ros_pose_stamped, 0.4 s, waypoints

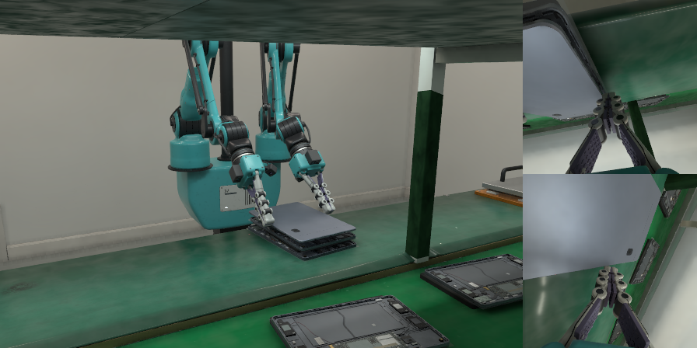R 727 -206 60, 70 3 -71, 71 4 70, 0. L 716 -21 60, 70 5 -71, -6 100 1, 0. Camera 1631 -668 403, -87 43 -22, 44 90 0
right_pose: {position: {x: 0.7265, y: -0.2055, z: 0.0595}, orientation: {x: 0.635, y: 0.672, z: 0.272, w: 0.267}}
right_gripper: {position: 0.0000}
left_pose: {position: {x: 0.7156, y: -0.0209, z: 0.0597}, orientation: {x: -0.026, y: 0.925, z: 0.015, w: 0.380}}
left_gripper: {position: 0.0000}

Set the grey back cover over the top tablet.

right_pose: {position: {x: 0.7265, y: -0.1984, z: 0.0518}, orientation: {x: 0.635, y: 0.673, z: 0.277, w: 0.261}}
left_pose: {position: {x: 0.7149, y: -0.0204, z: 0.0518}, orientation: {x: -0.026, y: 0.925, z: 0.012, w: 0.379}}
left_gripper: {position: 0.0001}
